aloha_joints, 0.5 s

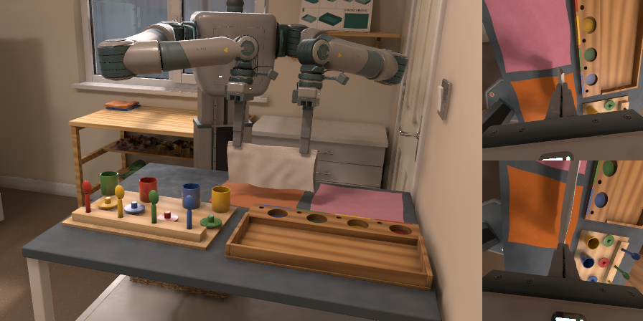R joints 85 29 -83 117 80 -100 26, 541 -102 164, 13 -8 -99, 87 -48 15, 2. L joints 82 25 -78 99 78 -93 133, 636 62 164, 13 -8 -99, 87 -48 15, 2. Torso joints 766. Base. Camera 1738 -414 505, -92 25 -30, 25 97 3
[1.423, 0.434, -1.357, 1.732, 1.357, -1.625, 2.328, 0.01, 1.477, 0.499, -1.450, 2.047, 1.398, -1.749, 0.456, 0.02, 0.766, 0.000, 0.000, 0.000]

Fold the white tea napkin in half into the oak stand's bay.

[1.407, 0.525, -1.329, 1.588, 1.238, -1.406, 2.101, 0.00, 1.531, 0.306, -1.535, 1.771, 1.189, -1.744, 0.364, 0.00, 0.767, 0.000, 0.000, 0.000]
